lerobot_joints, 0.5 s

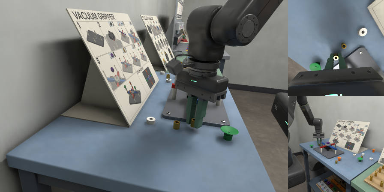R joints -41 42 99 0 39 -16, 435 236 24, 0 0 -100, 84 -54 0, 14. Torso joints 469. Camera 426 703 257, 27 -89 -36, -95 -31 5
{"j1.pos": -40.6, "j2.pos": 42.3, "j3.pos": 99.2, "j4.pos": 0.0, "j5.pos": 38.7, "j6.pos": -16.4, "grip.pos": 13, "t1.pos": 468.9}

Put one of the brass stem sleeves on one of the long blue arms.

{"j1.pos": -38.5, "j2.pos": 31.3, "j3.pos": 97.9, "j4.pos": 0.0, "j5.pos": 50.9, "j6.pos": -18.4, "grip.pos": 8, "t1.pos": 468.9}
